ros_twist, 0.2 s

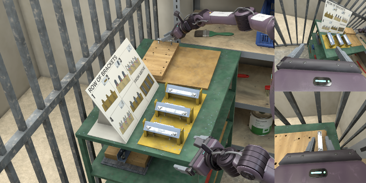R 643 -714 82, 81 -13 -57, -15 -99 0, 34. L 408 282 252, 66 -55 -51, -46 -83 30, 110. Base. Camera 305 1174 1238, 21 -75 -62, -98 -20 -9

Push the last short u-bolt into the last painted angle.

right_twist: {linear: {x: 0.000, y: 0.000, z: 0.000}, angular: {x: 0.00, y: 0.00, z: 0.00}}
right_gripper: {position: 0.000}
left_twist: {linear: {x: 0.000, y: 0.000, z: 0.000}, angular: {x: 0.00, y: 0.00, z: 0.00}}
left_gripper: {position: 0.110}
cmd_vel: {linear: {x: 0.000, y: 0.000}, angular: {z: 0.00}}
